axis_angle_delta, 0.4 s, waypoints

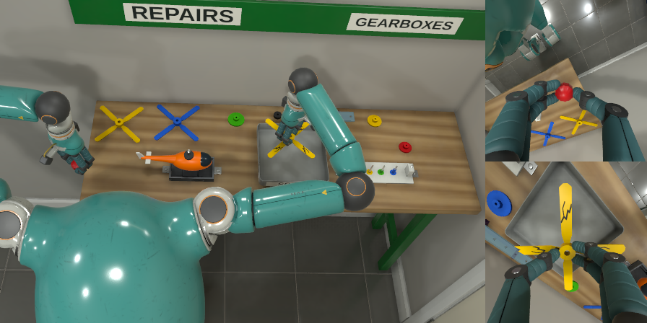R 385 -466 117, 1 -2 -100, -68 74 -2, 17, tips 0 -18 145, 12 17 146, -12 16 146. L 280 115 176, 0 0 -100, 57 82 0, 17, tips 0 17 144, 12 -17 146, -12 -18 146. Base. Camera -440 -170 1342, 51 -10 -85, -9 -99 7

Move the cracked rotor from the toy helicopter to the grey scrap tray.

right position: 0.1 -1.1 -4.5; rotation: -0.82 -0.57 0.03 0.5; gripper: 0.2; thumb: 0.0 1.0 -0.3; index: 0.0 -0.8 -0.2; middle: 0.0 -0.7 -0.2
left position: 0.0 0.0 0.0; gripper: 0.2; thumb: 0.0 -2.6 -1.3; index: 0.0 2.1 -0.8; middle: 0.0 2.3 -1.0
base: 0.0 0.0 0.0
